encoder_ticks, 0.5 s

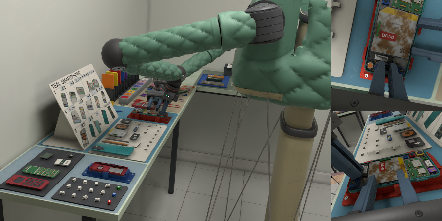R joints 39 62 -79 107 146 -38 74, 567 -188 46, -1 95 -33, 100 1 0, 35. L joints 76 11 -115 116 48 -79 118, 503 -145 48, 28 -2 -96, 1 -100 2, 8. Torso joints 831. Base. Camera 93 1714 723, 20 -92 -33, -97 -23 7
2495,2758,1152,3270,3711,1618,2891,35,2910,2171,742,3372,2593,1149,3386,8,831,0,0,2048

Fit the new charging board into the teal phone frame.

2499,2759,1145,3270,3700,1624,2899,35,2914,2170,754,3349,2674,1165,3342,23,830,0,0,2048
